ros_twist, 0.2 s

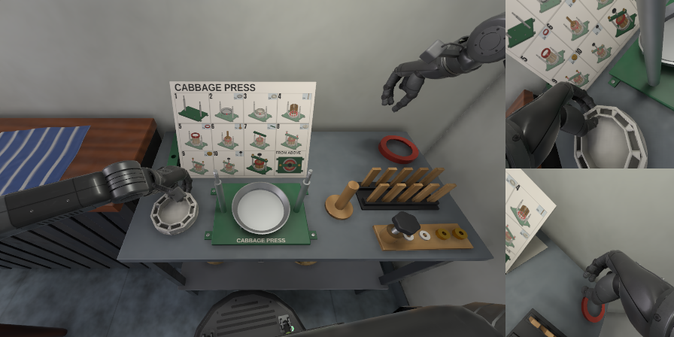R 498 -454 256, 0 0 -100, 100 5 0, 15, tips 14 32 124, 23 62 126, 7 61 125, -10 40 66, -21 40 59. L 451 141 30, -2 1 -100, -89 45 2, 14, tips 15 -33 124, 24 -62 125, 6 -62 125, -10 -40 59, -21 -40 54. Base. Head -9 49. Camera 89 -14 575, 61 -10 -78, -16 -99 1

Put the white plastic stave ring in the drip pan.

right_twist: {linear: {x: 0.002, y: 0.001, z: 0.000}, angular: {x: 0.00, y: 0.00, z: 0.00}}
right_gripper: {position: 0.015}
right_thumb: {thumb_x: 0.000, thumb_y: 0.000, thumb_z: 0.000}
right_index: {index_x: 0.000, index_y: 0.000, index_z: 0.000}
right_middle: {middle_x: 0.000, middle_y: 0.000, middle_z: 0.000}
right_ring: {ring_x: 0.000, ring_y: 0.000, ring_z: 0.000}
right_little: {little_x: 0.000, little_y: 0.000, little_z: 0.000}
left_twist: {linear: {x: 0.004, y: 0.002, z: 0.143}, angular: {x: 0.00, y: 0.00, z: 0.00}}
left_gripper: {position: 0.000}
left_thumb: {thumb_x: 0.000, thumb_y: 0.000, thumb_z: 0.000}
left_index: {index_x: 0.000, index_y: 0.000, index_z: 0.000}
left_middle: {middle_x: 0.000, middle_y: 0.000, middle_z: 0.000}
left_ring: {ring_x: 0.000, ring_y: 0.000, ring_z: 0.000}
left_little: {little_x: -0.001, little_y: -0.003, little_z: -0.005}
cmd_vel: {linear: {x: 0.000, y: 0.000}, angular: {z: 0.00}}
head: {pan: 0.00, tilt: 0.00}
